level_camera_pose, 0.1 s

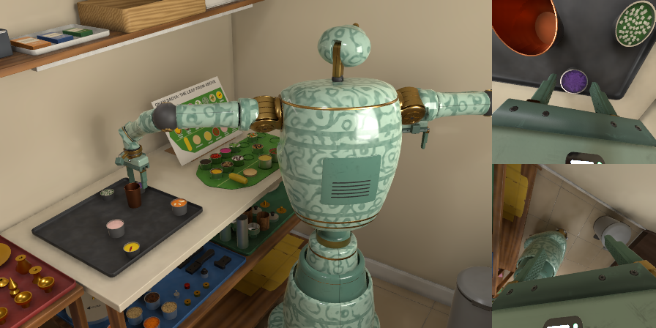R 647 902 1790, 0 100 0, 100 0 8, 110. L -447 948 1627, 1 100 -2, -79 2 62, 64. Base. Camera 994, -1 47 88, 100 3 0
R662725697500600500600500508110 L388737657501600498421502562064 B500500500

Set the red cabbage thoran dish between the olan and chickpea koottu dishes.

L388741657501600498421502562064
